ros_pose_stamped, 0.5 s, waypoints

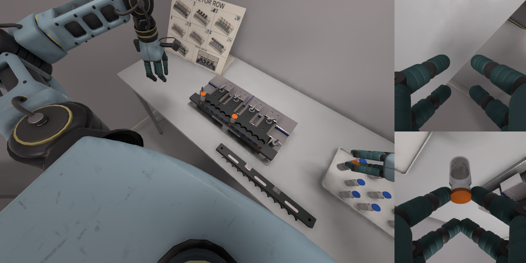R 432 -319 168, 41 21 -89, -47 88 -1, 16, tips 18 -15 130, 19 17 130, -19 6 127, -19 -6 127. L 386 368 195, 0 0 -100, -89 -46 0, 20, tips 19 18 131, 19 -18 131, -19 -18 131, -19 18 131. Base. Camera 105 32 550, 38 23 -90, 52 -86 0
right_pose: {position: {x: 0.4324, y: -0.3195, z: 0.1678}, orientation: {x: -0.239, y: 0.941, z: 0.052, w: 0.233}}
right_gripper: {position: 0.0156}
right_thumb: {thumb_x: 0.0182, thumb_y: -0.0150, thumb_z: 0.1301}
right_index: {index_x: 0.0186, index_y: 0.0168, index_z: 0.1304}
right_middle: {middle_x: -0.0186, middle_y: 0.0061, middle_z: 0.1270}
right_ring: {ring_x: -0.0186, ring_y: -0.0055, ring_z: 0.1271}
left_pose: {position: {x: 0.3865, y: 0.3679, z: 0.1950}, orientation: {x: -0.854, y: 0.520, z: -0.001, w: 0.000}}
left_gripper: {position: 0.0198}
left_thumb: {thumb_x: 0.0185, thumb_y: 0.0180, thumb_z: 0.1313}
left_index: {index_x: 0.0186, index_y: -0.0181, index_z: 0.1308}
left_middle: {middle_x: -0.0186, middle_y: -0.0178, middle_z: 0.1310}
left_ring: {ring_x: -0.0186, ring_y: 0.0179, ring_z: 0.1309}
base: {forward: 0.0000, left: 0.0000, turn_left: 0.000}

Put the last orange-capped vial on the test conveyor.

right_pose: {position: {x: 0.4047, y: -0.1507, z: 0.1855}, orientation: {x: -0.498, y: 0.833, z: 0.124, w: 0.204}}
right_gripper: {position: 0.0007}
right_thumb: {thumb_x: 0.0183, thumb_y: -0.0030, thumb_z: 0.1256}
right_index: {index_x: 0.0186, index_y: -0.0040, index_z: 0.1214}
right_middle: {middle_x: -0.0186, middle_y: -0.0029, middle_z: 0.1227}
right_ring: {ring_x: -0.0186, ring_y: 0.0034, ring_z: 0.1228}
left_pose: {position: {x: 0.3865, y: 0.3682, z: 0.1949}, orientation: {x: -0.854, y: 0.520, z: -0.001, w: 0.000}}
left_gripper: {position: 0.0200}
left_index: {index_x: 0.0186, index_y: -0.0176, index_z: 0.1316}
left_middle: {middle_x: -0.0186, middle_y: -0.0176, middle_z: 0.1311}
left_ring: {ring_x: -0.0186, ring_y: 0.0176, ring_z: 0.1311}
base: {forward: 0.0000, left: -0.0001, turn_left: 0.001}
